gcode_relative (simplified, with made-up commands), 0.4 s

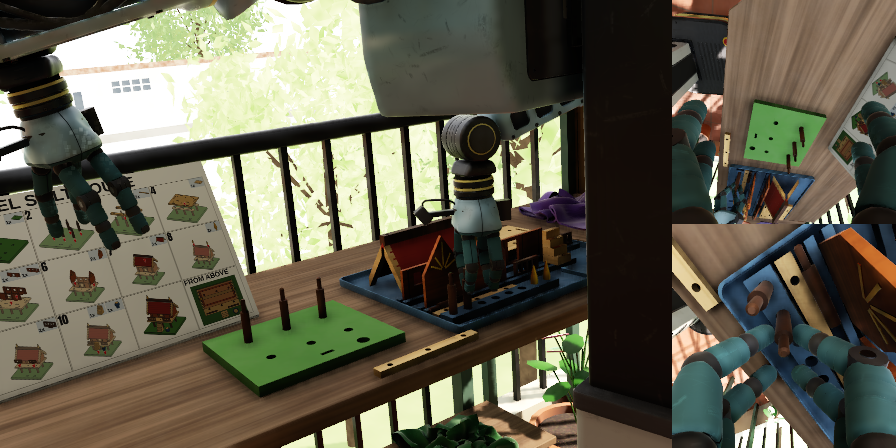R 277 -236 62, 0 0 -100, 75 -66 0, 11, tips 19 -14 131, 19 14 131, -19 14 131, -19 -14 131. L 423 277 258, 2 -21 -98, 100 7 0, 112, tips 19 66 131, 19 -66 131, -19 -66 131, -19 66 131. Base. Camera -298 556 398, 73 -65 -23, -68 -73 -11

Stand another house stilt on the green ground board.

T1 G91 G1 X0.0 Y0.0 Z0.0 A0.0 B0.0 C0.0 S0.0
T1 M100 (thumb) 0.0 10.5 -5.5
T1 M100 (index) 0.0 -17.7 -9.2
T1 M100 (middle) 0.0 -16.4 -8.5
T1 M100 (ring) 0.0 16.8 -8.5
T2 G91 G1 X0.0 Y0.0 Z0.0 A0.0 B0.0 C0.0 S111.1
